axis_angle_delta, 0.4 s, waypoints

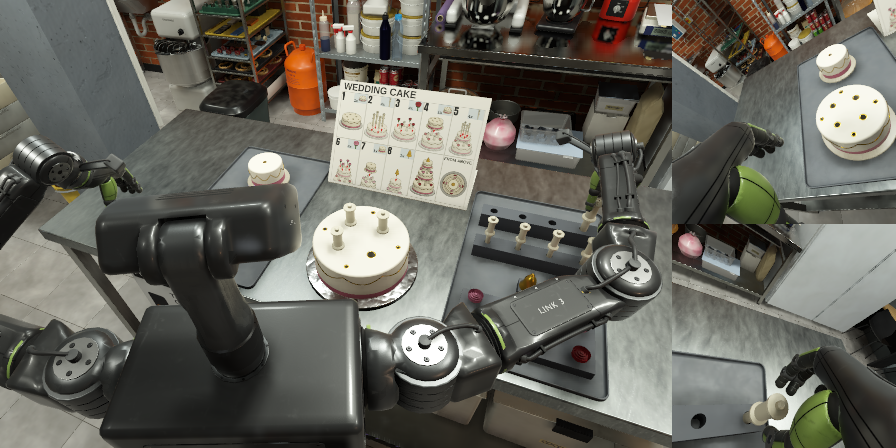R 505 -695 146, 0 0 -100, 62 -79 0, 43, tips 15 18 124, 24 75 125, 6 75 125, -10 40 66, -21 39 60. L 442 346 252, -1 0 -100, -100 1 1, 96, tips 15 12 123, 21 -106 124, 4 -106 125, -13 -107 122, -28 -104 102. Base. Camera -220 -146 826, 71 5 -70, 1 -100 -7

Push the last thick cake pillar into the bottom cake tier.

right position: 0.1 0.0 -2.4; rotation: -0.10 -0.07 0.99 0.8; gripper: 1.3; thumb: 0.0 1.5 0.0; index: 0.0 -1.6 0.0; middle: 0.0 -1.7 0.0; ring: 0.0 0.0 -0.1; little: 0.0 0.0 -0.1
left position: 0.0 0.0 0.0; rotation: -0.29 -0.54 0.79 0.5
base: 0.0 0.0 0.0
